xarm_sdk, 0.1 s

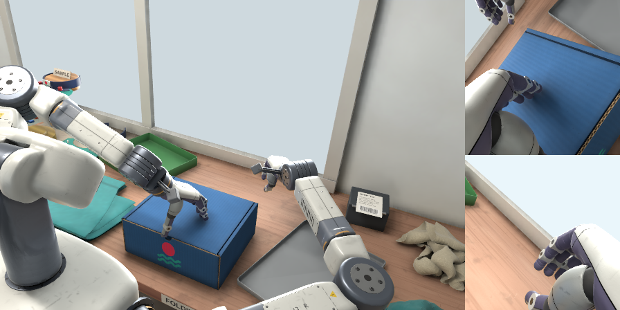R 712 -118 138, 25 34 -91, 82 43 38, 27, tips 15 26 124, 21 68 125, 4 68 125, -12 69 121, -28 71 109. L 434 -9 130, -1 0 -100, -92 40 1, 96, tips 15 12 123, 21 -106 124, 4 -107 125, -13 -107 121, -28 -103 103. Camera -184 -413 739, 80 37 -48, 45 -89 6
right.set_servo_cartesian([712.2, -118.0, 137.6, 157.1, -9.7, 122.0])
right.set_gripper_position(237)
right.move_thumb(15.2, 26.1, 124.4)
right.move_index(20.8, 67.6, 125.3)
right.move_middle(3.9, 68.2, 125.1)
right.move_ring(-12.4, 68.6, 121.3)
right.move_little(-27.6, 70.6, 109.0)
left.set_servo_cartesian([434.5, -8.9, 130.2, 179.6, -0.2, -113.5])
left.set_gripper_position(850)
left.move_thumb(14.6, 12.4, 122.9)
left.move_index(21.1, -106.1, 124.1)
left.move_middle(3.8, -106.7, 125.2)
left.move_ring(-12.7, -107.1, 121.3)
left.move_little(-27.8, -103.4, 102.8)

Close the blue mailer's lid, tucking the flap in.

right.set_servo_cartesian([719.8, -179.8, 135.7, 149.6, -6.5, 117.1])
right.set_gripper_position(236)
right.move_thumb(15.3, 26.4, 124.4)
right.move_index(20.7, 66.8, 125.4)
right.move_middle(3.9, 67.7, 125.2)
right.move_ring(-12.4, 68.0, 121.1)
right.move_little(-27.5, 70.5, 109.0)
left.set_servo_cartesian([434.9, -8.8, 126.7, 177.6, -1.0, -113.5])
left.move_thumb(14.4, 12.3, 122.9)
left.move_index(21.0, -105.8, 124.3)
left.move_middle(3.9, -106.2, 125.4)
left.move_ring(-12.6, -107.3, 121.3)
left.move_little(-27.5, -104.3, 102.5)
